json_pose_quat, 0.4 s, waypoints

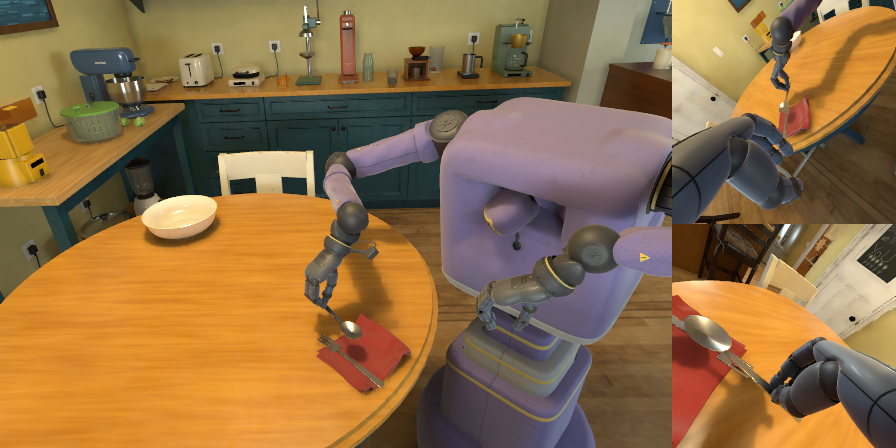R 539 -275 69, 4 -1 -100, 99 -13 4, 0, tips 17 35 105, 26 45 106, 7 45 106. L 440 100 175, 0 1 -100, -48 88 1, 28, tips 17 -18 105, 26 -62 106, 7 -62 106. Camera 1027 314 699, -59 -64 -49, -72 69 -4
{"right": {"position": [0.539, -0.275, 0.069], "rotation": [0.017, 0.753, 0.658, 0.014], "gripper": 0.000, "thumb": [0.017, 0.035, 0.105], "index": [0.026, 0.045, 0.106], "middle": [0.007, 0.045, 0.106]}, "left": {"position": [0.440, 0.100, 0.175], "rotation": [0.001, -0.245, 0.969, 0.003], "gripper": 0.028, "thumb": [0.017, -0.018, 0.105], "index": [0.026, -0.062, 0.106], "middle": [0.007, -0.062, 0.106]}}

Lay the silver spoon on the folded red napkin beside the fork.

{"right": {"position": [0.531, -0.203, 0.052], "rotation": [0.014, 0.694, 0.720, 0.015], "thumb": [0.022, 0.067, 0.085], "index": [0.026, 0.023, 0.091], "middle": [0.007, 0.033, 0.099]}, "left": {"rotation": [0.001, -0.241, 0.970, 0.003], "middle": [0.007, -0.063, 0.106]}}
